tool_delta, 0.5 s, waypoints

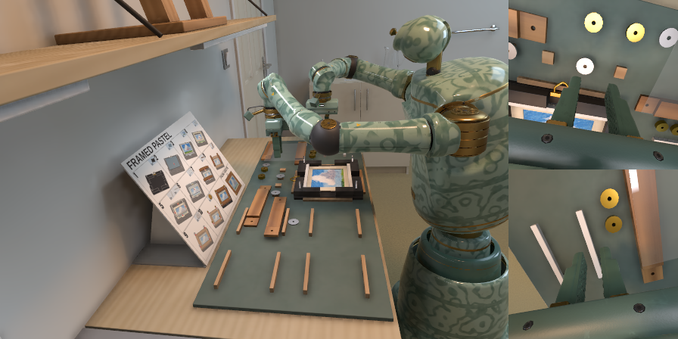R 213 437 1307, -2 100 -1, -97 -1 25, 18. L 37 430 1123, 1 100 -1, 21 0 98, 30. Base. Camera 531, -4 40 92, 100 10 0

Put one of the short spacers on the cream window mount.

R503493501500500491500 L500500500 B500500500
